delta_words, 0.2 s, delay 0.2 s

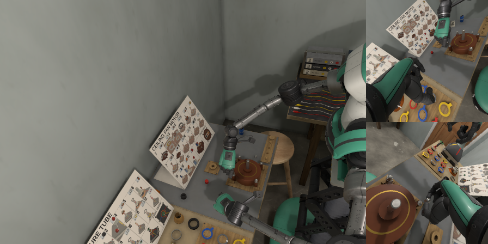R 85 1159 788, 1 100 0, -28 0 -96, 2, tips 17 35 106, 18 59 107, 7 44 63, -10 43 56, -22 42 51. L 54 1047 539, 16 98 9, 52 -1 -85, 31, tips 16 -15 107, 16 -78 108, 6 -44 75, -10 -40 66, -22 -39 59. Base. Camera 1235, -9 70 71, 99 13 0

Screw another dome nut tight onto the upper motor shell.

R left 2 down 6 near 2 tipaway 0 close 2t500504499i501497498m500500500r500500500l500500500 L away 1 open 1t500500501i500500501m499500500r500500500l500500500
